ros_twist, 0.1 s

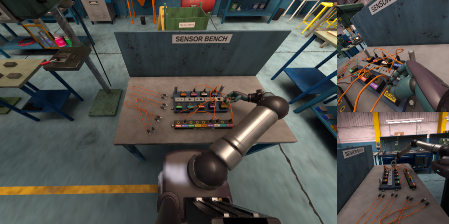R 537 -281 99, -23 80 -56, 96 27 0, 3, tips 15 34 124, 16 59 125, 6 45 63, -10 43 56, -22 42 51. Base. Head 0 57. Camera 12 151 763, 54 0 -84, 0 -100 0

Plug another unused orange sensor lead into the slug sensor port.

twist: {linear: {x: 0.003, y: 0.002, z: -0.016}, angular: {x: 0.00, y: 0.00, z: 0.00}}
gripper: {position: 0.000}
thumb: {thumb_x: 0.000, thumb_y: 0.000, thumb_z: 0.000}
index: {index_x: 0.000, index_y: 0.000, index_z: 0.000}
middle: {middle_x: 0.000, middle_y: 0.000, middle_z: 0.000}
ring: {ring_x: 0.000, ring_y: 0.000, ring_z: 0.000}
little: {little_x: 0.000, little_y: 0.000, little_z: 0.000}
cmd_vel: {linear: {x: 0.000, y: 0.000}, angular: {z: 0.00}}
head: {pan: 0.00, tilt: 0.00}
